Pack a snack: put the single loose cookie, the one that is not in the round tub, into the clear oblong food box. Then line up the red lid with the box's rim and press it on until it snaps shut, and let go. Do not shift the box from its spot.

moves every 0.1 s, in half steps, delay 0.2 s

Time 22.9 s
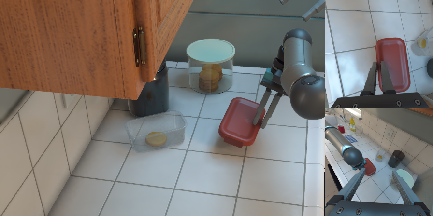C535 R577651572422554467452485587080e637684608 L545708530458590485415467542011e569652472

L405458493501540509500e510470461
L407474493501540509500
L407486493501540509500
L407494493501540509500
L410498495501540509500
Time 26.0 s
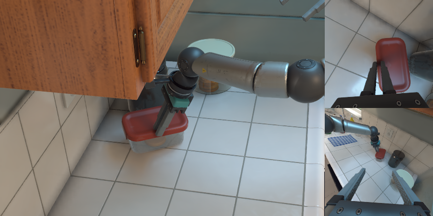C535 R577651572422554467452485587080e637684608 L485710524461591511473477593011e566649483

L497500509498500499500
L497502508491500497500
L497502508483500494500
L498504506479500494500
L501504503482500496500
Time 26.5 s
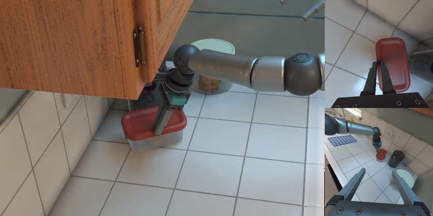C535 R577651572422554467452485587080e637684608 L484711526463593505472484595011e566648492

L504504495488500498500
L509504488494500498510
L507504488498500499509
hold
hold
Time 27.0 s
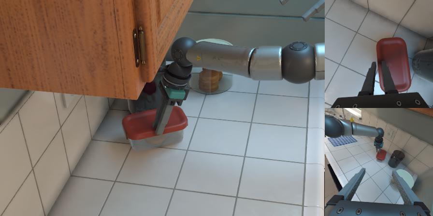C535 R577651572422554467452485587080e637684608 L485711526465594497472493596020e566648497

L501502498
L500490500503500499500
L499476502504500500500
L497478509512500502500
L494490517519500505500
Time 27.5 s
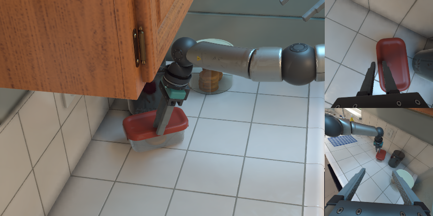C535 R577651572422554467452485587080e637684608 L485709526466594498472492596020e566647496

L491500518522500504500
L492502521522500504500
L492500521524500505500
L492500521524500505480
L491502520522500504500e500504487
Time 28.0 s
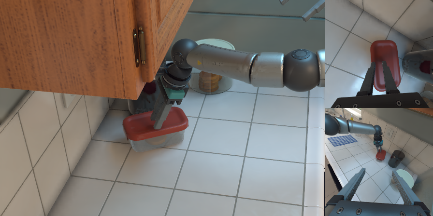C535 R577651572422554467452485587080e637684608 L484708531462591516473472592020e566648489

L491504524520500503500
L492508523512500502500
L495514519506500502500
L497510514
hold
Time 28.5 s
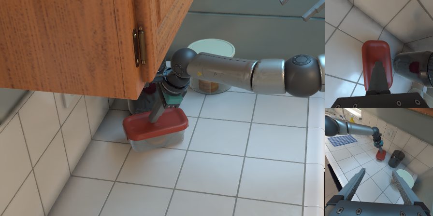C535 R577651572422554467452485587080e637684608 L482710536460587529474459587000e566651490

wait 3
L500504500
L500508500
L500512500
L500516500
L501520498
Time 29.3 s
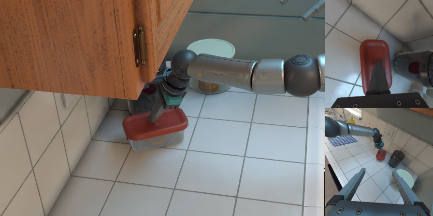C535 R577651572422553467452485587080e637684608 L481710537459586529474458587000e566651490

L503524499
L503528499
L504532500
L505536498
L505542498
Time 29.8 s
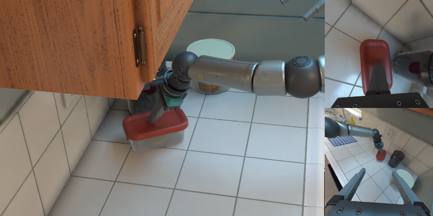C535 R578651572422553467452485587080e637684608 L481711537458586530474457587000e566652490

L507546498
L508550496
L508554496
L508560496
L510564497
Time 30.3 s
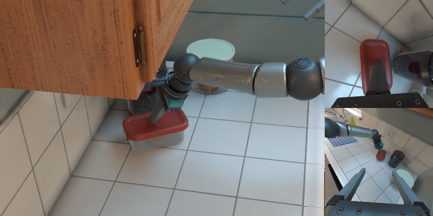C535 R578651572422553467452485587080e637684608 L482711537457585531475456586000e566652488

L493506502500500500500
hold
hold
hold
hold
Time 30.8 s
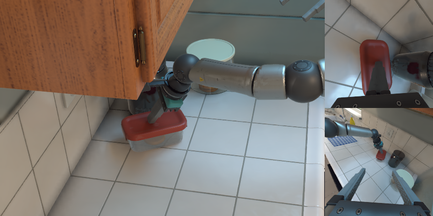C535 R577652572423554467452485587080e637684608 L480711537456584532475454585000e567653488

hold
L508496496
L513478494
L513458494
L514446497498500499540
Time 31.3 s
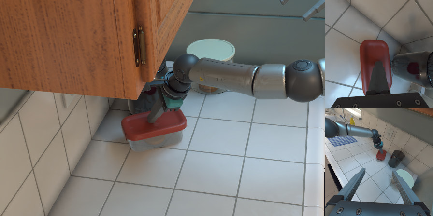C535 R577651572422554467452485587080e637684608 L481710537456584531475455586000e567652485

L521444495498500499540
L531448490500500500540
L543458486500500500540
L550466484
L545476487e514486452
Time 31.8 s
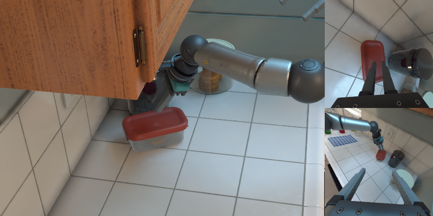C535 R577651572422554466452485587080e637684608 L487696535456584531475455586024e568646474

L533486491e510488467
L518494496e506494483
Le501500496
hold
hold
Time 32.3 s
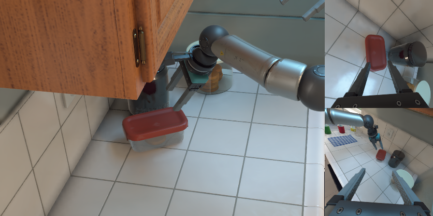C535 R577651572422554467452485587080e637684608 L496692533456584531474455586050e570644466

L500500500
hold
hold
hold
hold
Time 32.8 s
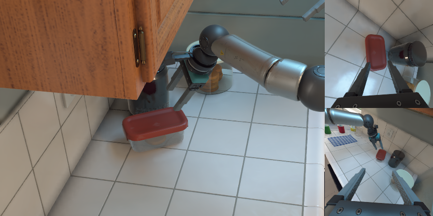C535 R577651572422554467452485587080e637684608 L496692533457585531474455586050e570644466

hold
hold
hold
hold
hold
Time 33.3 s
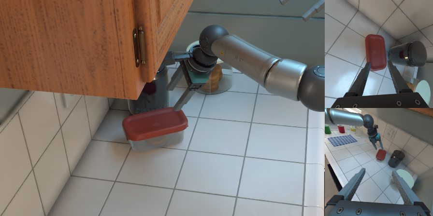C535 R577651572422554467452485587080e637684608 L496692533457585531474455586050e570644466

done
